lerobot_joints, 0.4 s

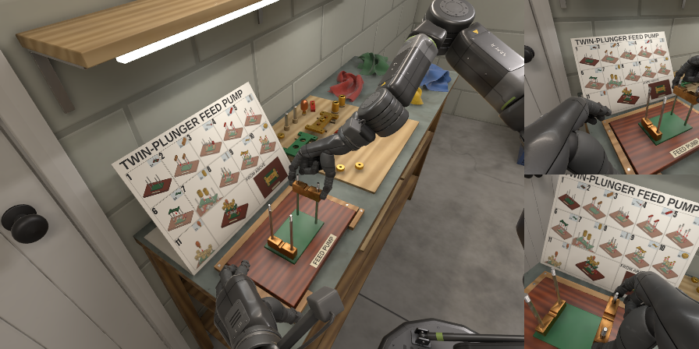R joints 133 48 -121 126 61 -59 117, 502 -133 132, 14 38 -91, 94 -34 0, 44, tips 16 7 125, 15 86 126, 6 45 63, -11 43 56, -22 42 51. L joints 82 60 -65 106 104 -46 21, 519 138 152, -13 -60 -79, -89 43 -18, 96, tips 15 12 123, 21 -106 124, 4 -106 125, -13 -107 122, -28 -104 102. Torso joints 190. Base. Camera 426 362 610, 26 -71 -65, -96 -28 -8
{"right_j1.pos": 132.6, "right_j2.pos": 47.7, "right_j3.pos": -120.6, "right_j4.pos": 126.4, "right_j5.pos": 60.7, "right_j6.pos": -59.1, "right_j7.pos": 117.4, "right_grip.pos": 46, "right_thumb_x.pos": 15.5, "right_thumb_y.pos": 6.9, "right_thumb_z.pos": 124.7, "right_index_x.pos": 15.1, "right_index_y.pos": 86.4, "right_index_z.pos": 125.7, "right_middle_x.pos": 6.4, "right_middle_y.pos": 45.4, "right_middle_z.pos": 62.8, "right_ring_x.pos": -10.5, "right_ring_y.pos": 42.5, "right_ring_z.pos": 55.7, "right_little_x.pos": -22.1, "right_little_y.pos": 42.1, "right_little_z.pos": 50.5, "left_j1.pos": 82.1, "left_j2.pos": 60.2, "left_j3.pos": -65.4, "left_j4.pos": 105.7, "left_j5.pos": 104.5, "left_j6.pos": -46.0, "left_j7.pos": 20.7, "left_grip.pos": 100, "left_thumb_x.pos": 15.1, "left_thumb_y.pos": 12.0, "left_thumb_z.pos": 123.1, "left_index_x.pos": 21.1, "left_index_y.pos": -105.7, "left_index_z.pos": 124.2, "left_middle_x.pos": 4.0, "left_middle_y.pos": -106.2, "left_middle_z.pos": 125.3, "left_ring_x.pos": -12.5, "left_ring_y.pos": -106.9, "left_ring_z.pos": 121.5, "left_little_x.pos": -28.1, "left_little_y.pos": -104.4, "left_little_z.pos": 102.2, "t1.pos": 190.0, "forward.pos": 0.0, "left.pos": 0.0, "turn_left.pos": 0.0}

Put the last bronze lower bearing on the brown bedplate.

{"right_j1.pos": 124.5, "right_j2.pos": 47.3, "right_j3.pos": -122.4, "right_j4.pos": 127.0, "right_j5.pos": 49.4, "right_j6.pos": -58.4, "right_j7.pos": 123.3, "right_grip.pos": 30, "right_thumb_x.pos": 16.0, "right_thumb_y.pos": 23.8, "right_thumb_z.pos": 123.8, "right_index_x.pos": 16.1, "right_index_y.pos": 70.6, "right_index_z.pos": 124.7, "right_middle_x.pos": 6.5, "right_middle_y.pos": 45.0, "right_middle_z.pos": 63.1, "right_ring_x.pos": -10.7, "right_ring_y.pos": 42.8, "right_ring_z.pos": 55.4, "right_little_x.pos": -21.7, "right_little_y.pos": 42.1, "right_little_z.pos": 50.5, "left_j1.pos": 82.2, "left_j2.pos": 60.2, "left_j3.pos": -65.4, "left_j4.pos": 105.7, "left_j5.pos": 104.5, "left_j6.pos": -46.0, "left_j7.pos": 20.7, "left_grip.pos": 100, "left_thumb_x.pos": 15.1, "left_thumb_y.pos": 12.0, "left_thumb_z.pos": 123.1, "left_index_x.pos": 21.1, "left_index_y.pos": -105.7, "left_index_z.pos": 124.2, "left_middle_x.pos": 4.0, "left_middle_y.pos": -106.2, "left_middle_z.pos": 125.3, "left_ring_x.pos": -12.5, "left_ring_y.pos": -106.9, "left_ring_z.pos": 121.5, "left_little_x.pos": -28.1, "left_little_y.pos": -104.4, "left_little_z.pos": 102.2, "t1.pos": 190.0, "forward.pos": -0.1, "left.pos": -0.2, "turn_left.pos": 0.0}
